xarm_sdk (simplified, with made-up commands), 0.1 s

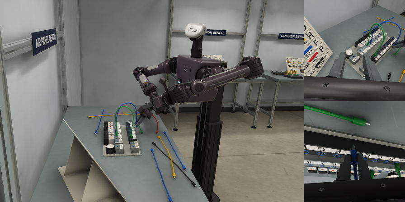R 402 -102 73, 60 6 -80, -17 98 -5, 12. L 498 311 346, 44 -76 -47, -87 -50 0, 33. Base. Camera 947 1416 742, -37 -88 -30, -93 38 5
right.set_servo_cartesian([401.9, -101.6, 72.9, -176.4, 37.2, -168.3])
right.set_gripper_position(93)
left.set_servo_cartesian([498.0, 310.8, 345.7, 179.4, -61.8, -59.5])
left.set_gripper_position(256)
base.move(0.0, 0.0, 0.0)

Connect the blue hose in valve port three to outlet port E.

right.set_servo_cartesian([417.3, -96.7, 78.0, -176.0, 41.9, -174.4])
right.set_gripper_position(0)
left.set_servo_cartesian([498.1, 311.1, 345.5, 179.4, -61.8, -59.5])
base.move(0.1, -0.1, 0.0)
